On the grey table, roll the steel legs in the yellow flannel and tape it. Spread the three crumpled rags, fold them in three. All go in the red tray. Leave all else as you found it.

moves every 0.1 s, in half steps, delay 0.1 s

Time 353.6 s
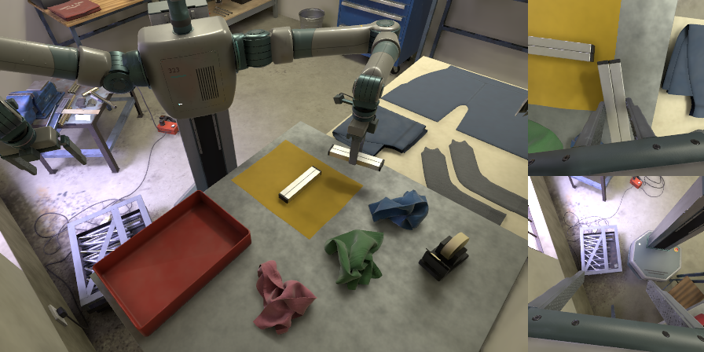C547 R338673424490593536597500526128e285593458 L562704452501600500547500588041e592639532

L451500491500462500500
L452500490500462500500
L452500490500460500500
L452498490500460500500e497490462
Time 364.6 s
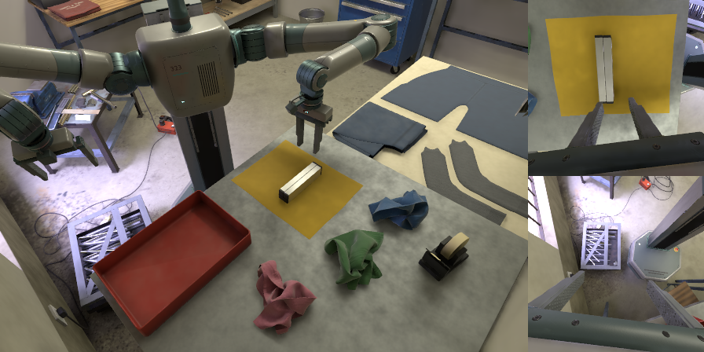C547 R350673419485593534592500539128e292593449 L525696462500600500420500560052e584629520

B474492575
B474492575
B475492572
B477493564
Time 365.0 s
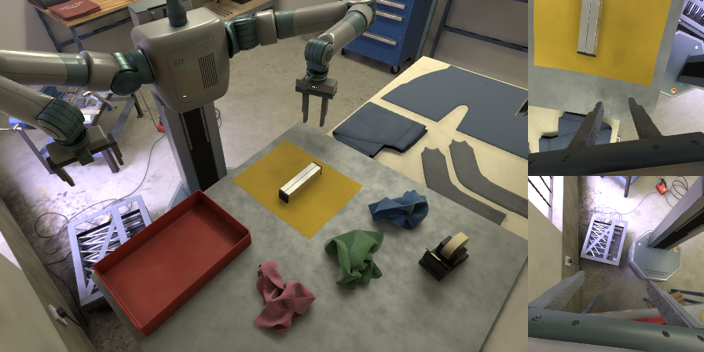C547 R371673416478593530582500558128e307593432 L532696496500600499409500542052e577629564

B481494555
B486496542
B491498528
B496499513
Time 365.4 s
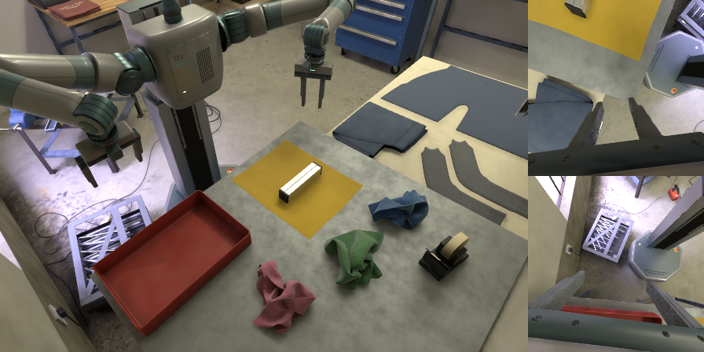C547 R384672417474593527572500569128e321593422 L533696519500600499404500528052e566629596

hold
hold
hold
hold
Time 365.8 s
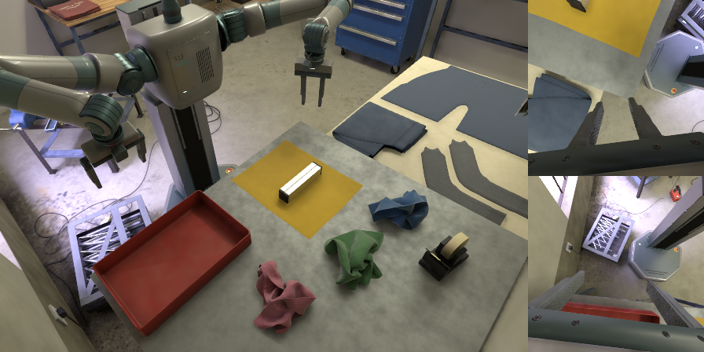C547 R386673416474593527571500570128e323593420 L533696520500600500404500527052e564629600

hold
hold
hold
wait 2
R497498500498502499500
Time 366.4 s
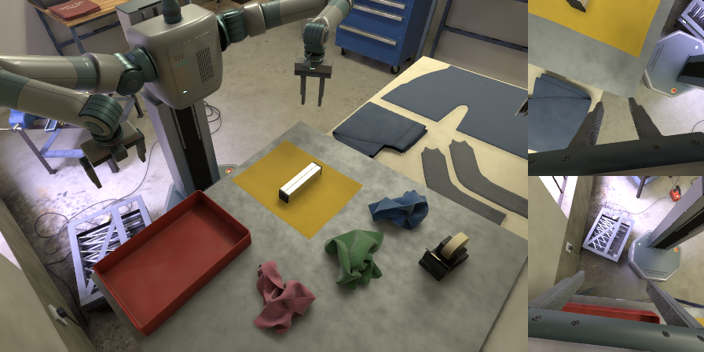C547 R386673416474593527571500570128e323593421 L533696521500600500404500527052e564629600

R497498497500506497500
R497500495498512496500
R498500490499516494500
R497502488498520493500
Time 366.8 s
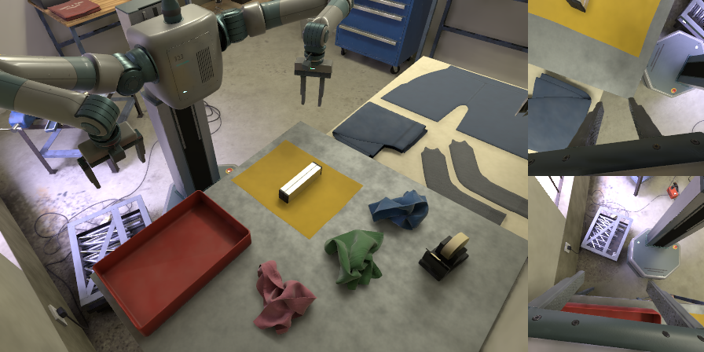C547 R385673415476593527574500567128e321594421 L533696521500600500404500527052e564629600

R495502483496522492500
R495502481498526490500
R495504478497530488500
R497506475497536488500
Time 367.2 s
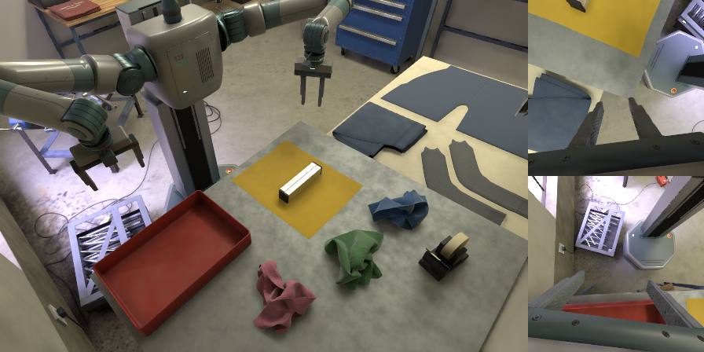C547 R385673412485595529582496557128e317598422 L533696521500600500404500527052e564629600

R498510473498538486500
R501512470501542486500
R502512468504544485500e463572498
R506516467505546484500
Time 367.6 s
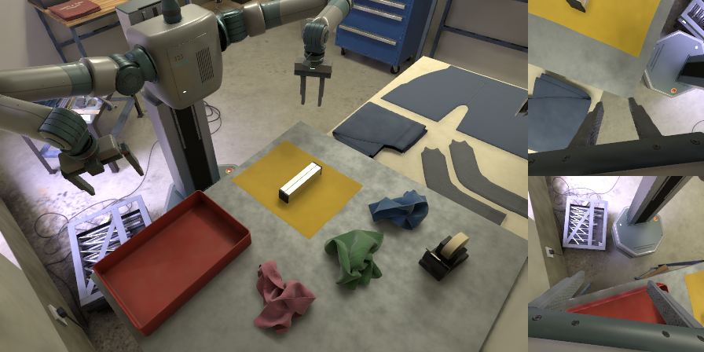C547 R385675407499595530592489537128e309607423 L533696521500600500404500527052e564629600

R509518466508546483500
R515522466509548482500
R523524465514548483500e481596492
R532528467517548483500e488602490
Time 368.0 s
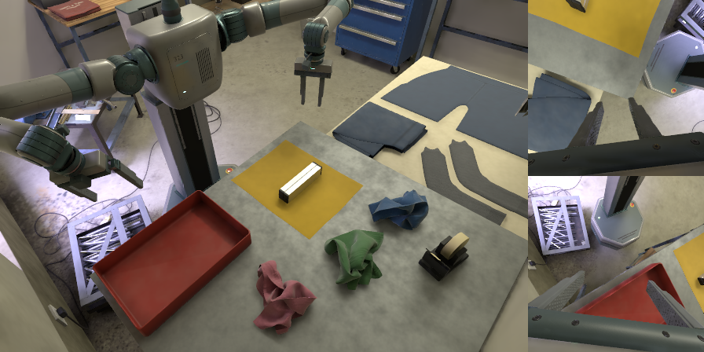C547 R387679400520592533597477506128e302626422 L533696521500600500404500527052e564629600

R540528466518548484500e498600486
R549530468521548483500e511604480
R561528469525546484500e520612478
R571528472528542484500e538618472
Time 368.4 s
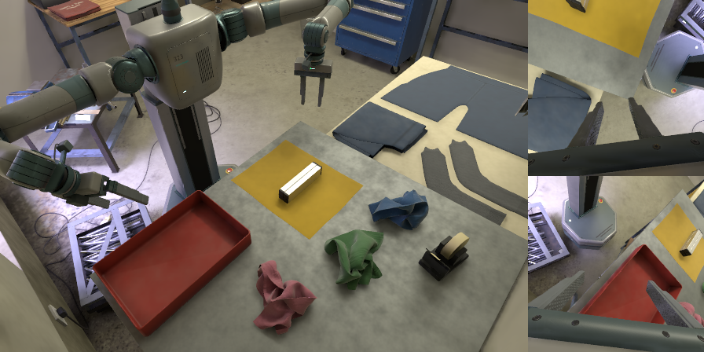C547 R394683395536586535593470480128e302639421 L533696521500600500404500527052e564629600

R584526475530540485500e551616469
R597522478533536488500e568612463
R612518482533534491500e581602460
R624508486535530492500e596592457
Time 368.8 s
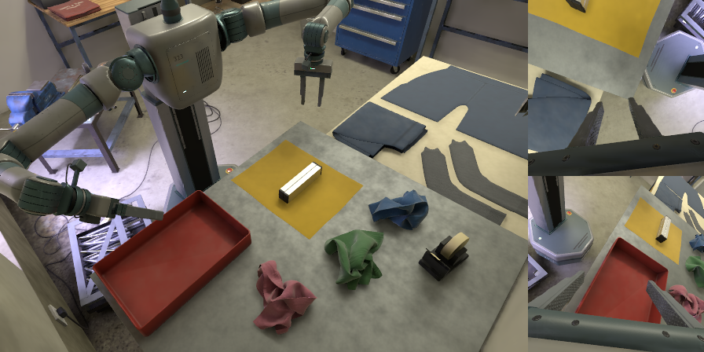C547 R408688390551576540583469453128e308657416 L533696521500600500404500527052e564629600

R636500494533526493500e606580457
R644492500534524496500e619572457
R651486506534520499500e629558457
R657480516532516502500e636542458
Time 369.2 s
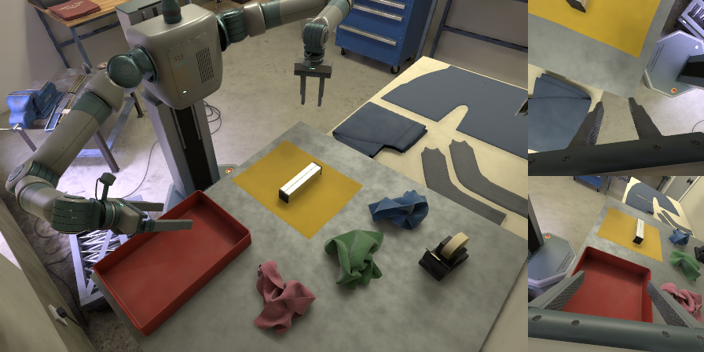C547 R430689388560565546574478436128e325672409 L533696521500600500404500527052e564629600

R661476524529512505500e642526460
R661474532525508510500e646512466
R659478538520504513500e653498469
R654484544515500517500e654484475
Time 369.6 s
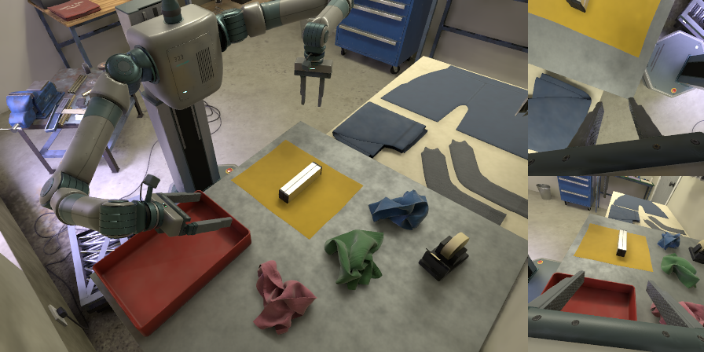C547 R457685391561559553570493429128e348677401 L533696521500600500404500527052e564629600

R646496548507498521500e652474481
R635506552498496524500e645460486
R624516550490494528500e643450491
R612522546483492530500e639442499
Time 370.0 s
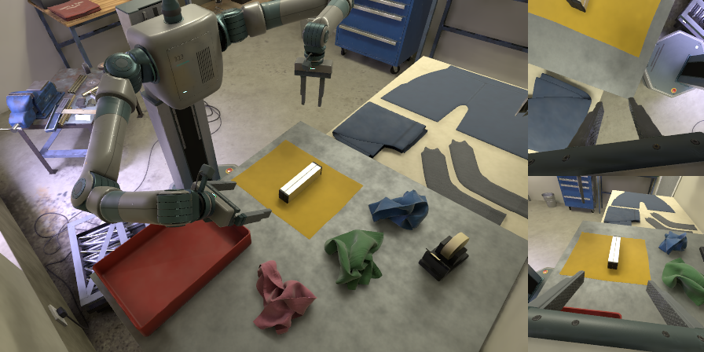C547 R482685398552564557571505430128e373673397 L533696521500600500404500527052e564629600

R598524540478490531500e634434505
R586524533474490533500e625430513
R574522526469492532500e617424517
R563516517468494531500e611424522
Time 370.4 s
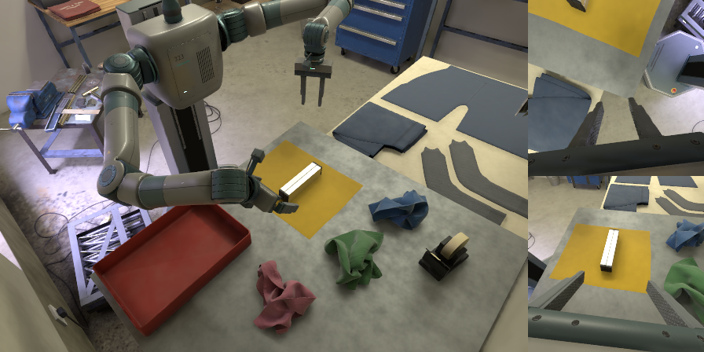C547 R498689405535578552574511434128e395663397 L533696521500600500404500527052e564629600

R552508509465496528500e598422525
R546500501464498525500e590426529
R539494493464500525500e585426532
R532488489465500521500e576430533
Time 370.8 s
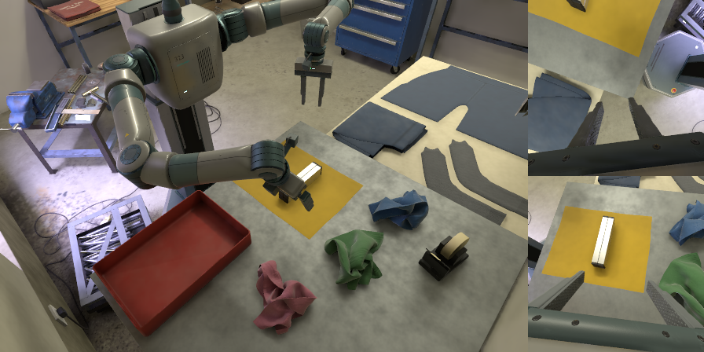C547 R508691406519591536574511433128e412650400 L533696521500600500404500527052e564629600

R527482486467500519500e569432535
R522478482468502518500e561440536
R518476481470502515500e552446534
R512476482473504512500e546454529
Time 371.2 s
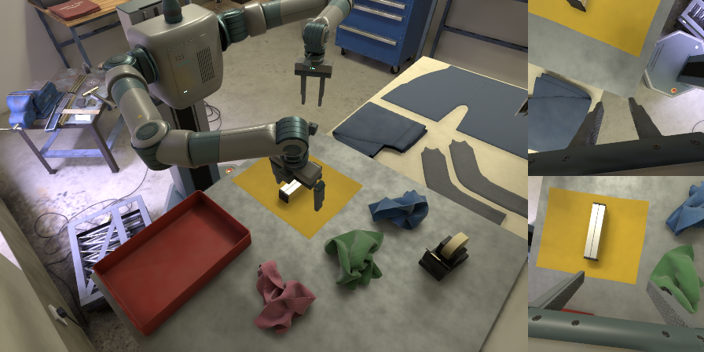C547 R513689403508598518572507431128e423639406 L533696521500600500404500527052e564628600

R509476482477502510500e541458528
R507476485480502509500
R506480487482502506500
R503482490486502504500
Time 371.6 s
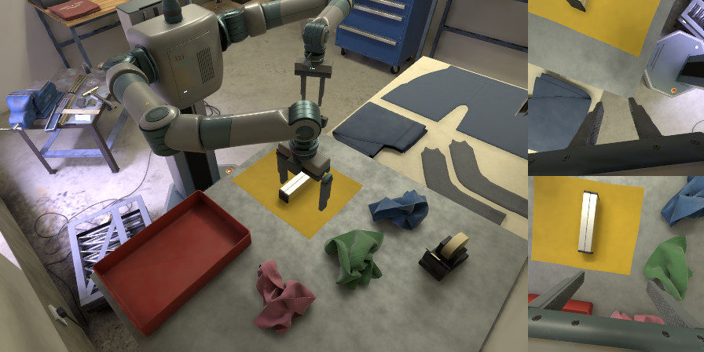C547 R515685400501600504571502430128e431630411 L533696521500600500404500527052e564629600

R501488493490502502500
R498492496
hold
hold
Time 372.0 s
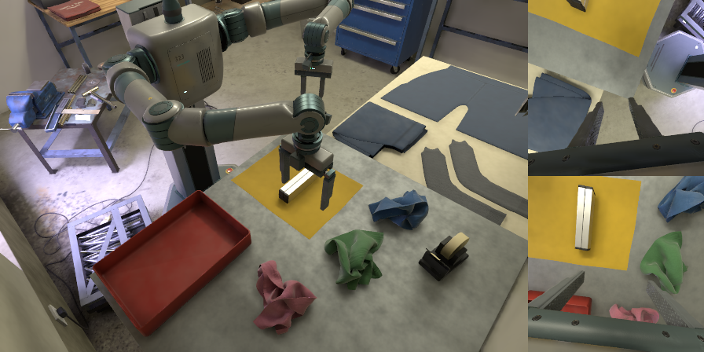C547 R516683399500600500570500429128e432628412 L533696521500600499404500527052e564629600

hold
hold
hold
R496498499
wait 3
R496500499500500500492 L497498497
R497504500 L503498484500504500500
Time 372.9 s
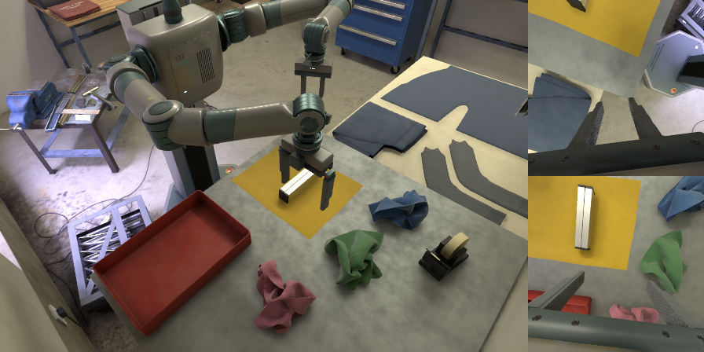C547 R516683399500600500570500429128e432628412 L533696521500600499404500527052e564629600

R500512500500500500479 L509498466500510500497
R503522500 L518498440500516500500
R506530499500500500483 L525498418500520500500
R507534501 L529498403498524499500
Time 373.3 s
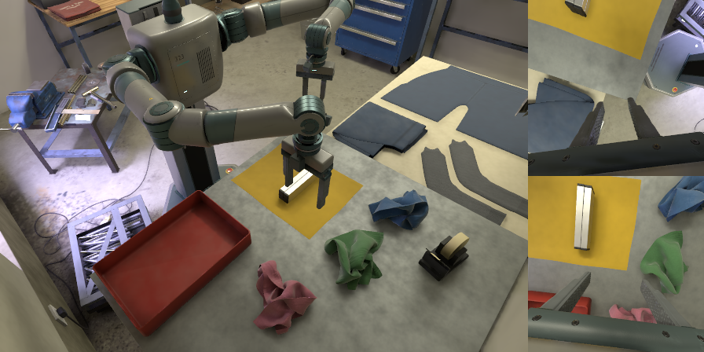C547 R516686399500600500570500429089e433630412 L535696515500600500405500532049e565629593

R509536502500500500483 L532498400498526499496e503496407
R509536502 L530498401500526497500
R509536502500500500484 L530498401500526497500
R507536501 L530498401498526499500
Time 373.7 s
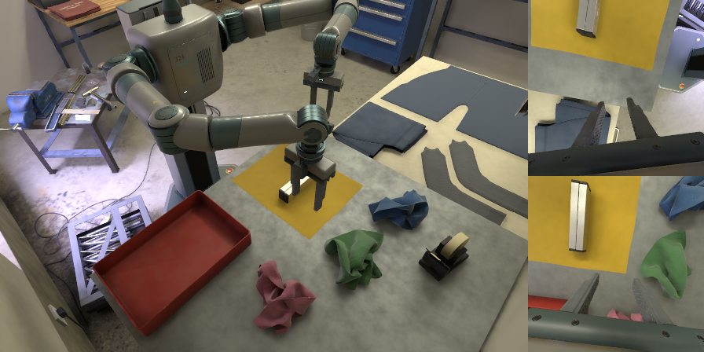C547 R518691399500600500570500429069e434633413 L540696500499600500410500544045e565628581

R507536501501500498483 L532498400498526499496
R506536499 L532498400498526499500
R504536501 L532498400498526499500
R504536501 L532498400498526499500
